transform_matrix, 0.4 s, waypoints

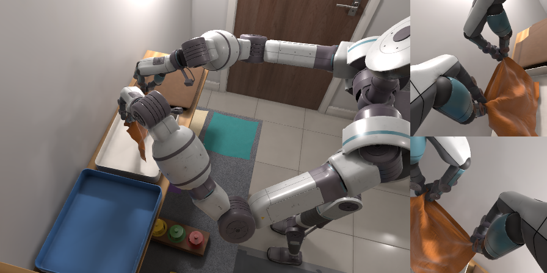R 802 76 565, 34 0 -94, 93 17 33, 0, tips 20 48 154, 30 60 154, 6 58 153. L 806 221 576, 34 0 -94, -60 77 -21, 0, tips 21 -47 153, 30 -63 155, 6 -60 154. Base. Camera 420 898 1522, 10 -57 -82, -97 -23 4
right matrix: -0.160 0.928 0.337 0.802 0.986 0.169 0.000 0.076 -0.057 0.332 -0.941 0.565; gripper: 0.000; thumb: 0.020 0.048 0.154; index: 0.030 0.060 0.154; middle: 0.006 0.058 0.153
left matrix: -0.722 -0.605 0.336 0.806 -0.641 0.767 0.004 0.221 -0.260 -0.213 -0.942 0.576; gripper: 0.000; thumb: 0.021 -0.047 0.153; index: 0.030 -0.063 0.155; middle: 0.006 -0.060 0.154
base: 0.000 0.000 0.000

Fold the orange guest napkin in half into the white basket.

right matrix: -0.154 0.902 0.404 0.817 0.986 0.169 0.000 0.075 -0.068 0.398 -0.915 0.592; thumb: 0.025 0.080 0.140; index: 0.028 0.040 0.145; middle: 0.007 0.050 0.149
left matrix: -0.703 -0.587 0.402 0.822 -0.642 0.767 -0.001 0.220 -0.308 -0.259 -0.916 0.607; thumb: 0.025 -0.078 0.140; index: 0.029 -0.044 0.146; middle: 0.007 -0.050 0.149
